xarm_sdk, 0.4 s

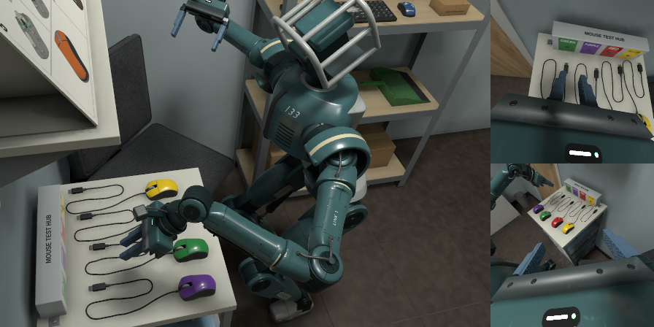R 340 -178 338, 53 63 -57, 79 -61 6, 110. L 600 327 142, 71 -10 -70, -14 -99 0, 25. Base. Camera 608 942 1051, -27 -64 -72, -95 29 10
right.set_servo_cartesian([339.8, -177.6, 338.2, 173.9, -55.3, 57.6])
right.set_gripper_position(850)
left.set_servo_cartesian([599.5, 327.2, 142.2, 179.6, -45.6, -7.7])
left.set_gripper_position(191)
base.move(0.0, 0.0, 0.0)

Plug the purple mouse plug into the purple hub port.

right.set_servo_cartesian([339.8, -177.6, 338.3, 173.9, -55.3, 57.5])
left.set_servo_cartesian([631.9, 333.3, 97.5, 179.6, -45.9, -7.6])
